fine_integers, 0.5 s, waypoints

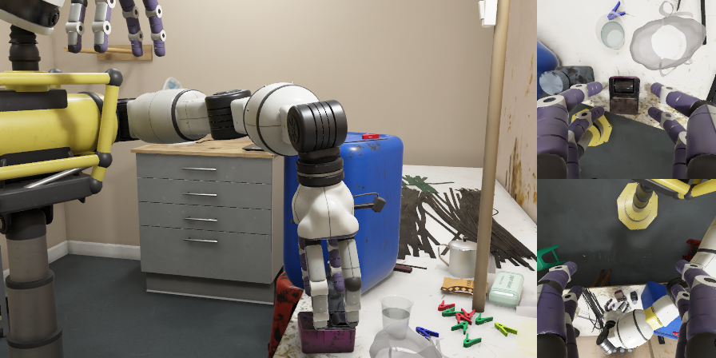R 468 0 582, 0 0 -100, -35 94 0, 202, tips 29 -117 235, 29 116 235, -29 116 235, -29 -116 235. L 945 93 99, 3 12 -99, 65 -76 -7, 100, tips 29 62 234, 29 -63 235, -29 -63 235, -29 63 235. Camera 1440 -747 522, -60 78 -19, 79 61 0
46754,15,58240,-5559,30920,-2,20170,2949,-11659,23465,2948,11639,23471,-2948,11639,23471,-2948,-11636,23472,94452,9251,9923,-28465,-10510,-1142,9963,2948,6244,23447,2948,-6279,23478,-2948,-6278,23477,-2948,6271,23476

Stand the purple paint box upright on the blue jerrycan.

46733,22,58249,-5559,30920,-1,20170,2949,-11659,23466,2948,11634,23473,-2948,11634,23473,-2948,-11634,23473,93268,9025,5069,-28471,-10509,-1133,9980,2948,6297,23498,2948,-6296,23482,-2948,-6297,23481,-2948,6296,23479
